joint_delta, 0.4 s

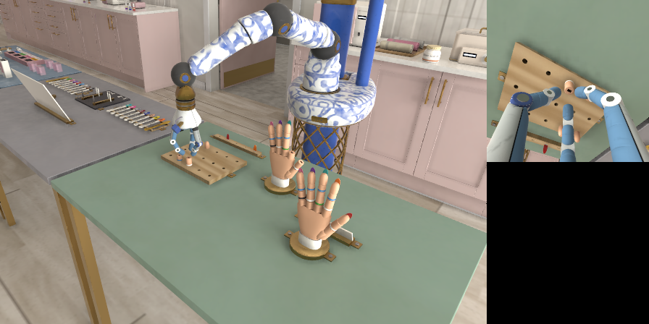R joints 17 65 -33 67 35 59 59, 549 -329 72, -1 1 -100, -37 -93 0, 26, tips 0 -21 146, 18 11 147, -18 11 146. Torso joints 593. Base. Camera 1477 210 622, -82 -31 -49, -36 93 2

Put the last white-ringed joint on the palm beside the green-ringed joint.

R505507502491499501496501t500500500i500500500m500500500 B500500500
